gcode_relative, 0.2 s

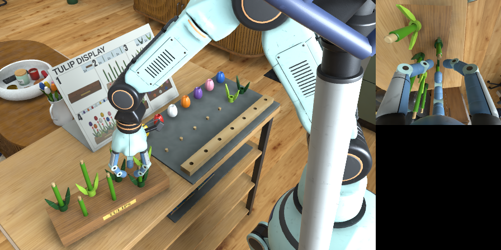R 378 256 135, 2 12 -99, -75 66 6, 23, tips 0 -20 147, 17 10 146, -17 9 147. Base. Camera -118 590 833, 48 -55 -68, -76 -65 0

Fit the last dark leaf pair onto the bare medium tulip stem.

G91 G1 X2.5 Y-13.3 Z34.1 A-0.3 B0.2 C-1.0 S24.0
